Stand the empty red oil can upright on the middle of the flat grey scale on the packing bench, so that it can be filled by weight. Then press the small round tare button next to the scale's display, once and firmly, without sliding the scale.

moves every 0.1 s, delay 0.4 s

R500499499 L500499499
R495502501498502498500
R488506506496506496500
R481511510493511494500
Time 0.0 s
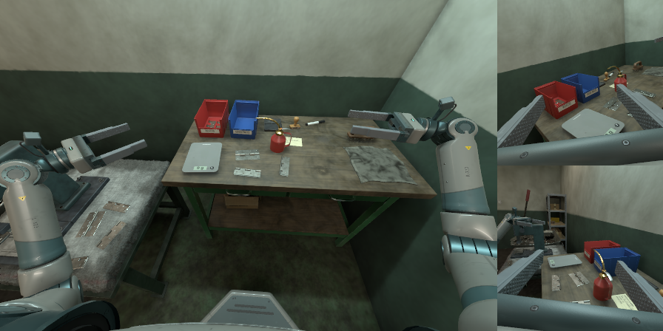C546 R587577378407507537537511592128e637613279 L405585369568507573573501432128e377638260

R476515514491514492500
R474517515490516491500
R474518515489516490500
R474519515489516490500
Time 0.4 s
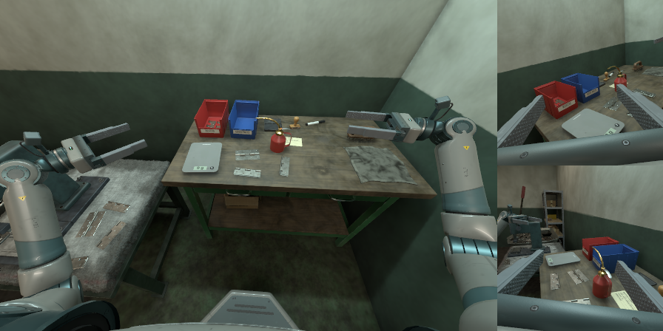C546 R585579379409511540541513590128e637613279 L405585369568507573573501432128e377638260

R474520515489516490500
R474520515489516490500e496493516
R475520514489516490500
R476520514489517490500
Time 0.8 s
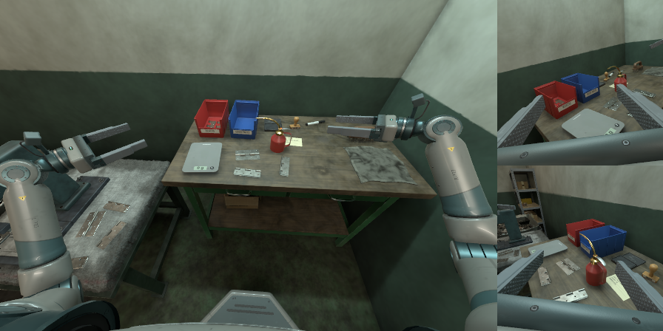C546 R576586385420527554559519578128e640612277 L405585369568507573573501432128e377638260

R476521513489517490500
R477521513489517490500
R477521513489516490500
R478521512489516490500
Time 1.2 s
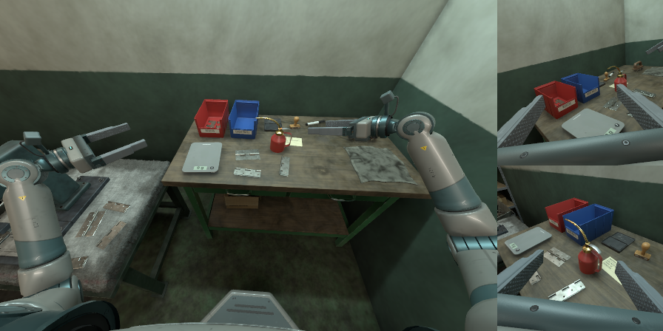C546 R567593391436544563575520563128e639608281 L405585369568507573573501432128e377638260

R478522511489516490500
R478522511489517490500
R478522511489517490500
R478522510489517490500
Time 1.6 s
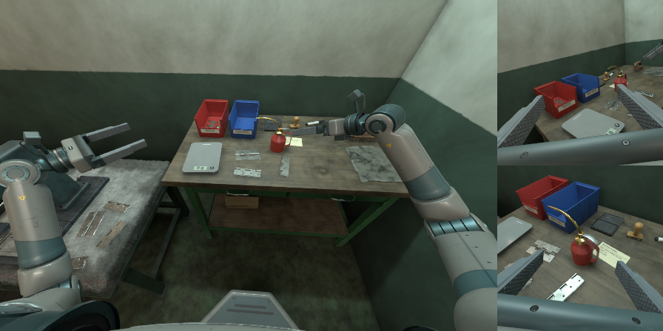C546 R558601396456560567588517543128e632607292 L405585369568507573573501432128e377638260

R479522509489516490500
R480520508490515491500
R483517506491513492500e468485527
R489511503494509494500e481484519
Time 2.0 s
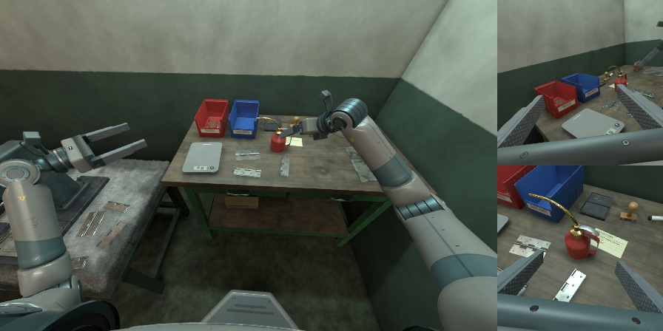C546 R551608399474571565596512525128e619606305 L405585369568507573573501432128e377638260

R496505501
hold
hold
hold
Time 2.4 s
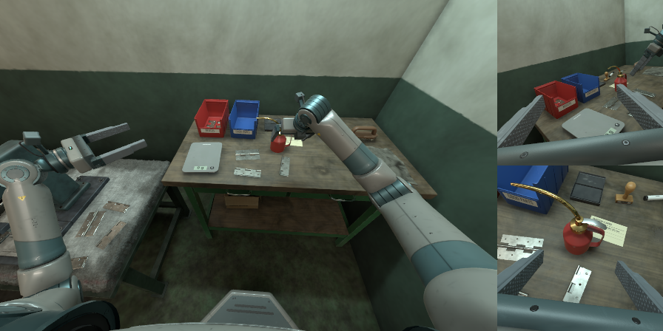C546 R543616403496582558600501504128e605603316 L405585369568507573573500432128e377638260

hold
hold
hold
hold
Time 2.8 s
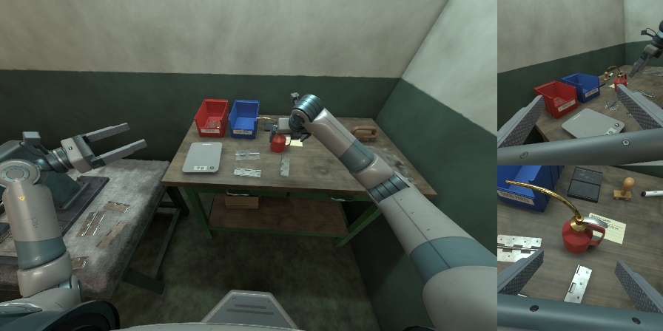C546 R543617403499583556600500502128e603600319 L405585369568507573573501432128e377638260

R502499498
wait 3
R501506507
R501514516500499500500
R500526528500498501500
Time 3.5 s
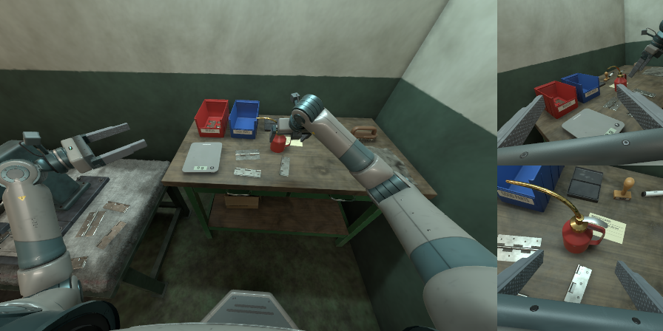C546 R543617403499583556600500502128e603601319 L405585369568507573573501432128e377638260

R500534536500497501500
R500538540
R500536538
R500531533
R500525527
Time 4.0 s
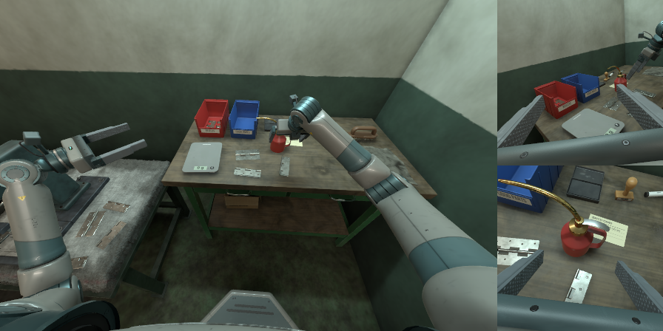C546 R543621407499583556600500503128e602601319 L405585369568507573573501432128e377638260

R500518519
R500512513
R501506507
hold
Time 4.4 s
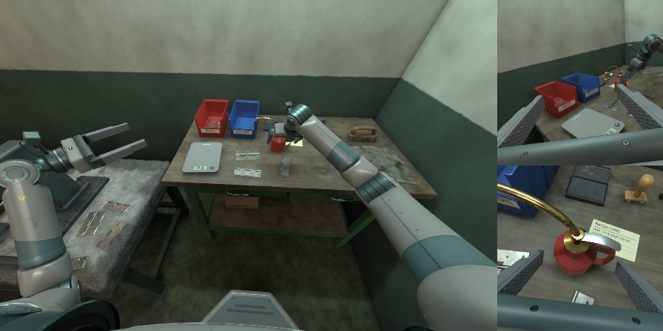C546 R542635422497583555600500505128e596603321 L405585369568507573573500432128e377638260

hold
hold
R501499499500500500460
R501499499500500500460
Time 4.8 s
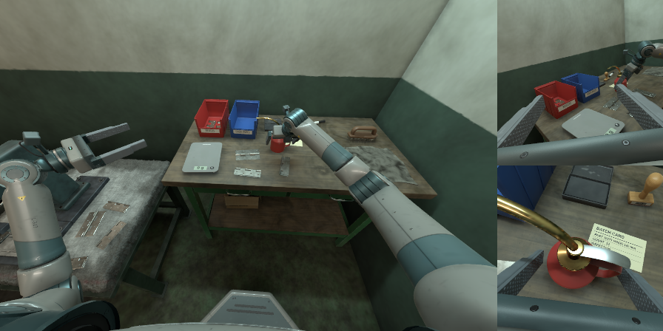C546 R542641427497583556600500505128e593603322 L405585369568507573573501432128e377638260

R500499499500500500460
R500498499500500500490
R500497499500500500490
R498491499500500500490
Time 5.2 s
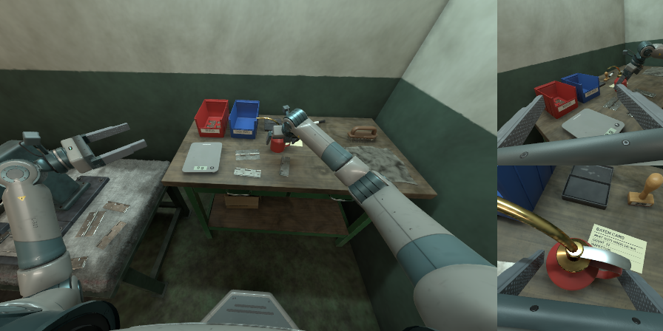C546 R542641428497583556600500505111e592603322 L405585369568507573573501432128e377638260

R494482498
R485472496501499500500
R473467494501497500500
R459469492500495500500
R447474491500493501500
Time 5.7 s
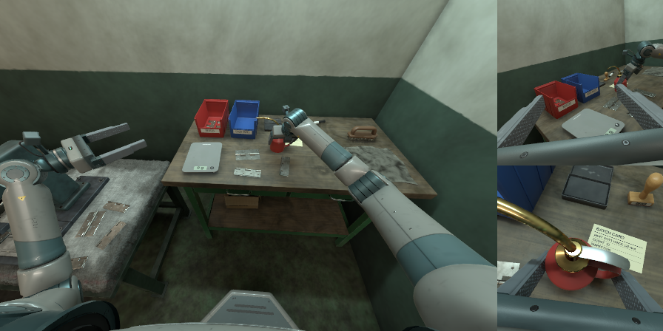C546 R542641428497583556600500505102e592603322 L405585369568507573573500432128e377638260

R440482490500491501500
R438487489500490501500
R438491489500490500500
R437493489501490500500
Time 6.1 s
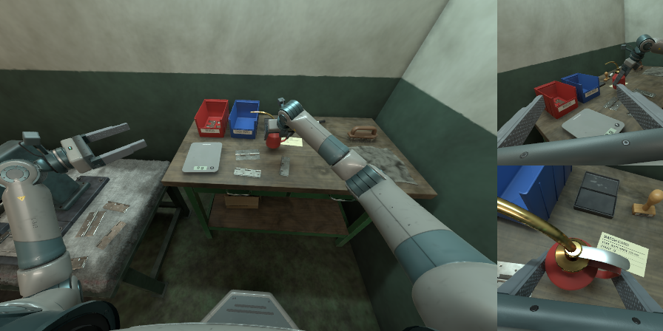C546 R534631426496583556600500508102e588599325 L405585369568507573573501432128e377638260

R436495489501490500500e458498505
R437497489500490501500
R437498488500490501500
R437499488500491501500
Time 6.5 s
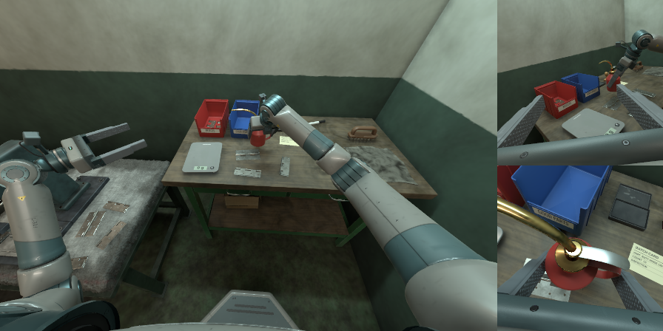C546 R512627423489583555598500519102e577596329 L405585369568507573573500432128e377638260

R437499488501490500500
R437499489501490500500
R438500489501490501500e459483503
R440502488500491501500e458481502
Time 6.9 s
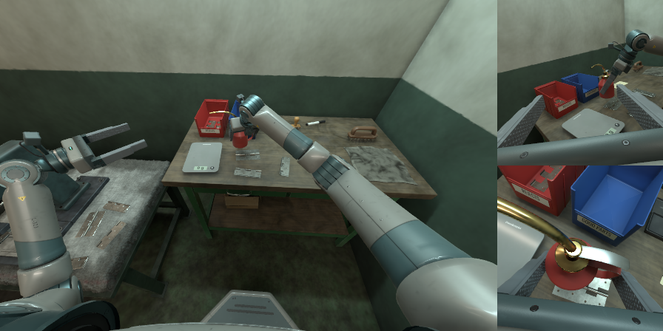C546 R492626420484583553596500529102e563595331 L405585369568507573573501432128e377638260

R447503489500493501500e463478502
R455503491e465482499
R468503493e471488498
R478502495e476493497
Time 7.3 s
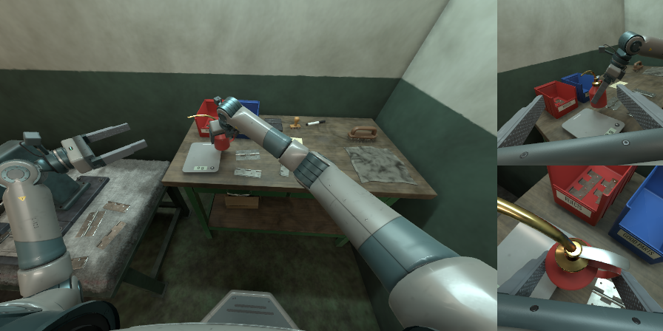C546 R467627416477583551591500542102e548592331 L405585369568507573573500432128e378638260

R489500497
R496499498
R500498498
hold
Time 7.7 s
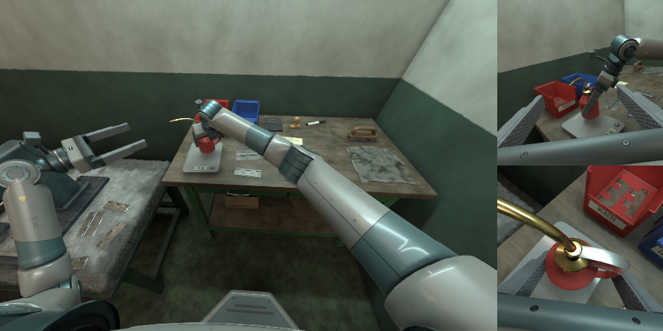C546 R450629414473583549588500547102e537585331 L406585369568507573573500432128e378638260

hold
hold
hold
R501497498
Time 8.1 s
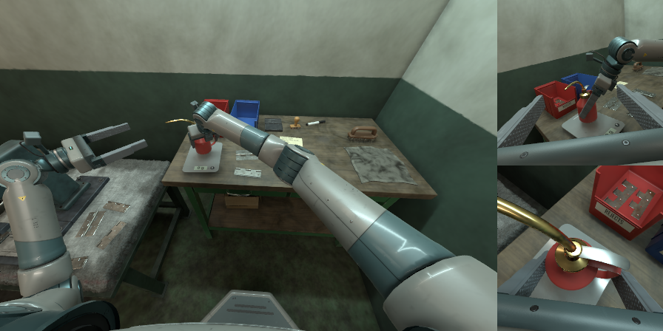C546 R447630413473583549588500547102e534585331 L406585369568507573573501432128e378638260

R502496498
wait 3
R500504499
R500510500e494499500
R500514500e497498500
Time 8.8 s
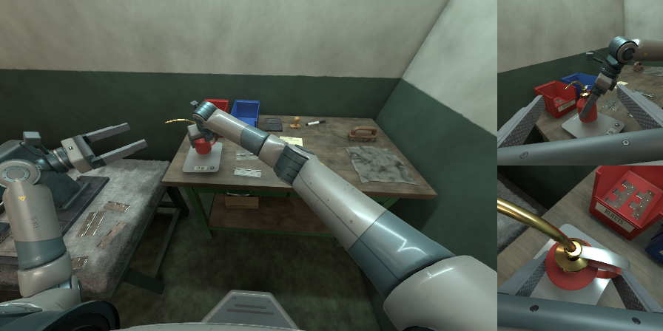C546 R447630413473583549588500547102e534585331 L406585369568507573573500432128e378638260

R501513500e497498501
R501510499
R501507499500500500526
hold
R501501498
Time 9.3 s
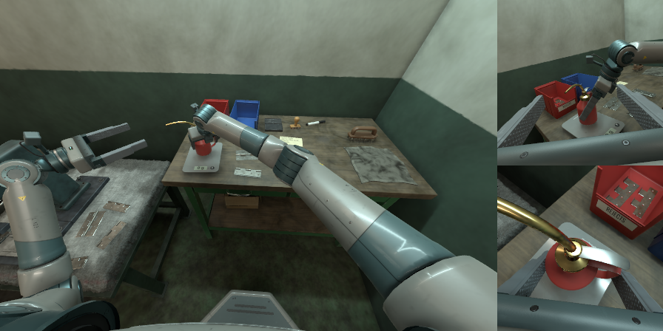C546 R446633414473583549588500547102e534585331 L406585369568507573573500432128e378638260

hold
hold
hold
hold
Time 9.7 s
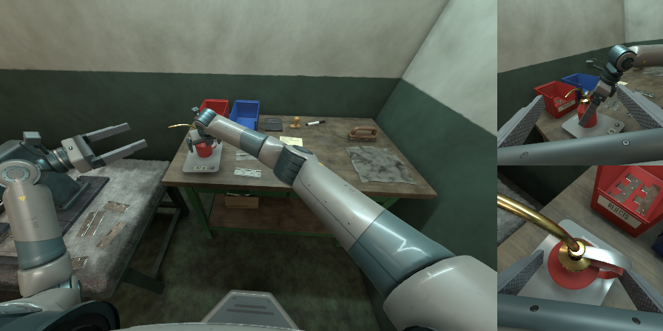C546 R446636414473583550588500547128e533585331 L406585369568507573573501432128e378638260

R505496492
R509494484
R516490472
R521489461500500500460
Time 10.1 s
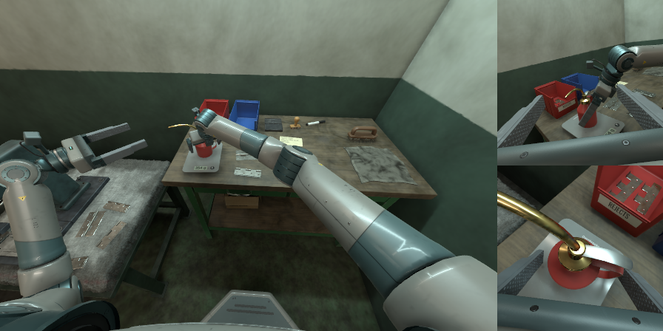C546 R446637414473583549588500547128e533585330 L406585369568507573573500432128e378638260

R524489453499500500460
R522493449498499499460
R516502453498499499460
R509512461498500499460
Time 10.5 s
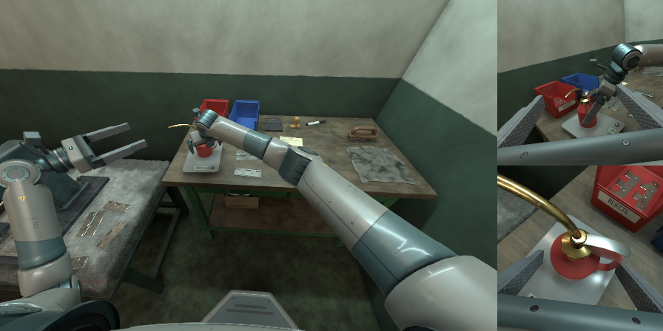C546 R448635409473583550588500547128e539587331 L406585369568507573573500432128e378638260

R504518474498500499460
R501517486499500499460
R501511494499500500486
hold
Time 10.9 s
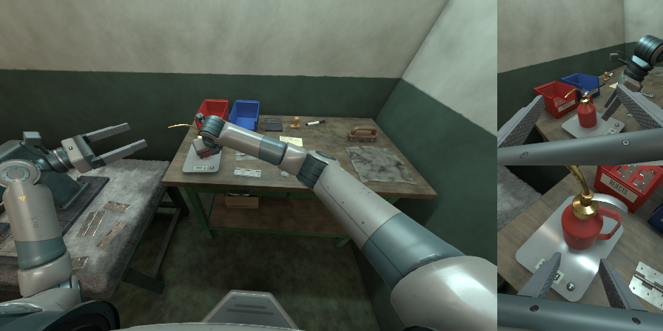C546 R455633393473583549588500548053e552592332 L405585369568507573573501432128e377638260

hold
hold
hold
R501503498
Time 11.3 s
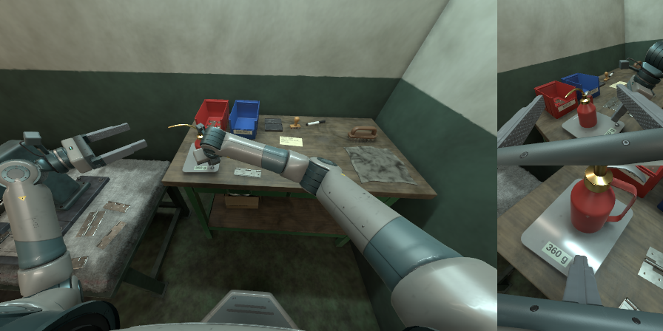C546 R456639387474584548588500548000e554597330 L405585369568507573573500432128e378638260

R500506498
R500510498
R500510499
R501509498
R501506498
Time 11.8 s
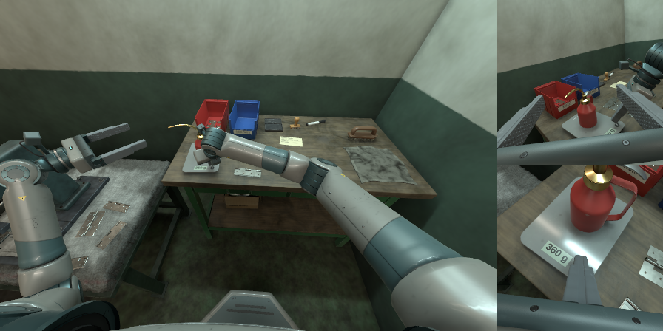C546 R456639387474584547588501548000e554597330 L406585369568507573573501432128e377638260

hold
R501503498
hold
hold
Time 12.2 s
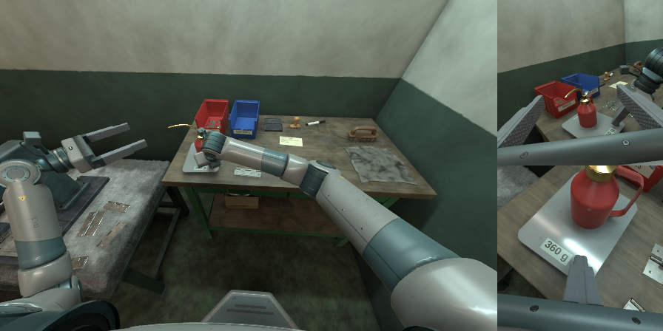C546 R456642386474584547588500548000e554599329 L405585369568507573573501432128e377638260

R501495498
R501485498500500499540
R503470494500500500540
R506457489500500500540
R511452481500500500540 L501498498
R514451475500500500540
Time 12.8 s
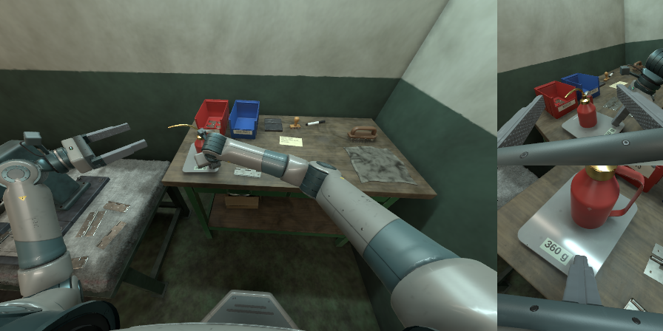C546 R456643387474584548588500548000e554599329 L405585369568507573573501432128e377638260

R516456472500500500540
R515460473500500500540
R513470477499500499513
R509479483
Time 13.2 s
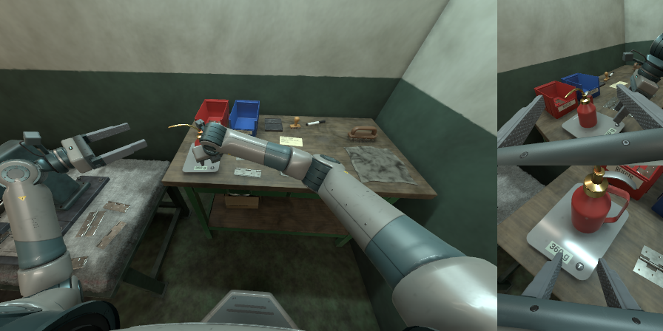C546 R458630383474584548588500548076e556593331 L406585369568507573573501432128e378638260

R506489490
R503495495500500500500
hold
hold
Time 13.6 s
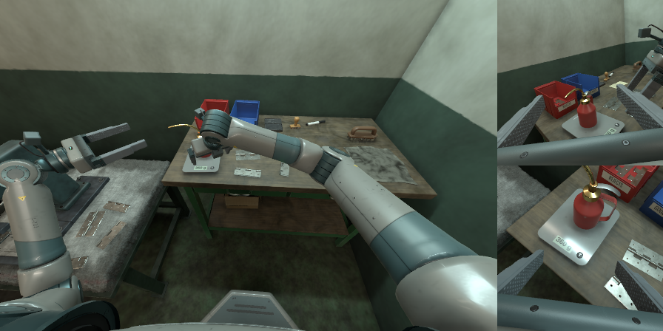C546 R462617374474584548588500548128e560588334 L405585369568507573573501432128e377638260

hold
hold
hold
hold
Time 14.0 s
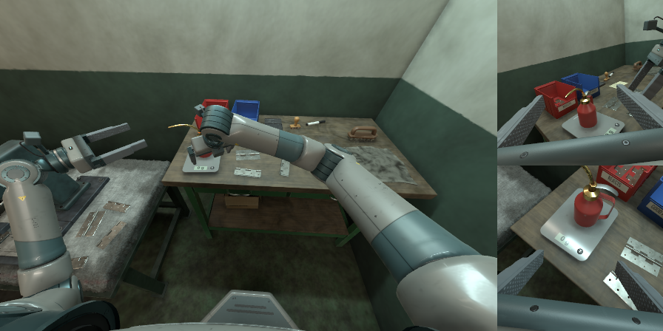C546 R464614372474584548588500548128e561587334 L405585369568507573573500432128e377638260

hold
hold
hold
hold
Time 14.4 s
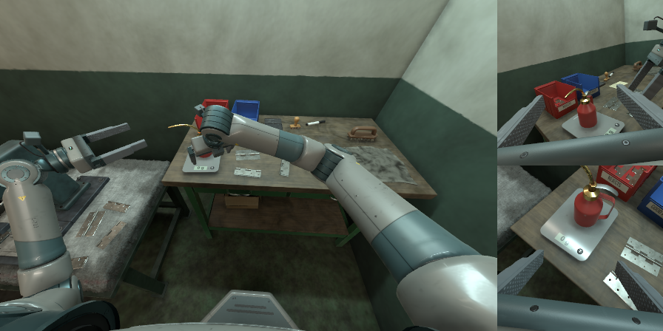C546 R464614372474584548588500548128e561587334 L405585369568507573573501432128e377638260

hold
hold
hold
hold
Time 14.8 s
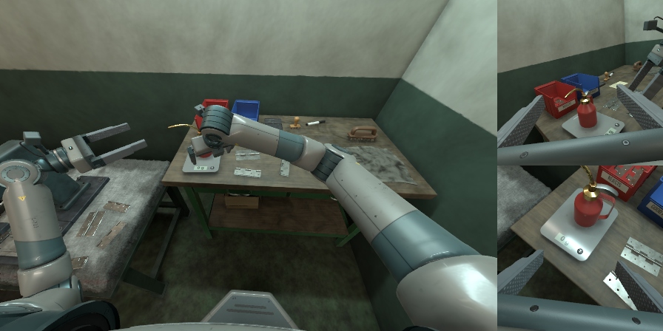C546 R464614372474584548588500548128e561587334 L405585369568507573573501432128e377638260

done
